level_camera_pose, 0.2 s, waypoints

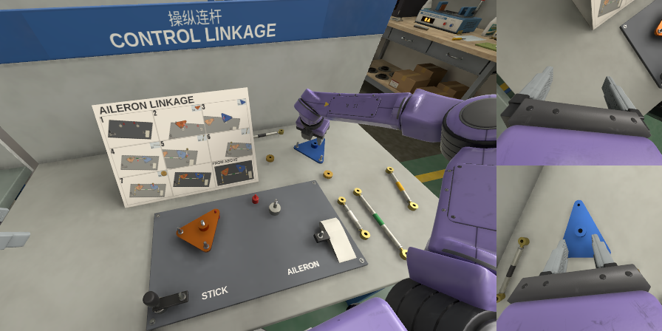R 239 473 602, 31 86 41, 79 0 -61, 46. L -497 394 207, 28 85 45, 85 0 -53, 94. Base. Head -20 46. Camera 543, 0 72 70, 100 0 0
R560618401531586541579500439046 L376598302528585545585500447094 B500500500 E500500

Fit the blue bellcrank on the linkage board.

R562618403534586539575501434046 L376599302 B500500501
